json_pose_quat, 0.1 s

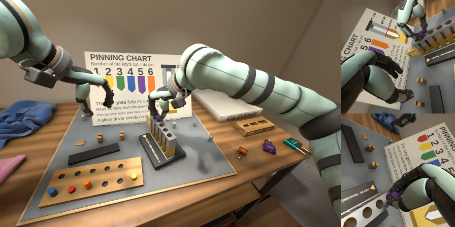R 583 -94 129, 5 -1 -100, 76 65 3, 7, tips 13 28 104, 18 48 105, 4 48 106. L 575 61 177, 3 -1 -100, -70 72 -2, 36, tips 13 -15 105, 18 -64 105, 3 -64 106. Base. Head -16 17. Camera 259 -26 372, 78 -26 -57, -26 -96 9
{"right": {"position": [0.583, -0.094, 0.129], "rotation": [0.025, 0.421, 0.907, 0.006], "gripper": 0.007, "thumb": [0.013, 0.028, 0.104], "index": [0.018, 0.048, 0.105], "middle": [0.004, 0.048, 0.106]}, "left": {"position": [0.575, 0.061, 0.177], "rotation": [0.011, -0.376, 0.926, -0.008], "gripper": 0.036, "thumb": [0.013, -0.015, 0.105], "index": [0.018, -0.064, 0.105], "middle": [0.003, -0.064, 0.106]}, "base": [0.000, 0.000, 0.000], "head": [-0.275, 0.290]}

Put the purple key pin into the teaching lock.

{"right": {"position": [0.584, -0.094, 0.125], "gripper": 0.000, "thumb": [0.012, 0.034, 0.103], "index": [0.018, 0.046, 0.105], "middle": [0.004, 0.044, 0.104]}, "left": {"thumb": [0.013, -0.014, 0.105], "index": [0.017, -0.064, 0.105], "middle": [0.003, -0.063, 0.105]}}
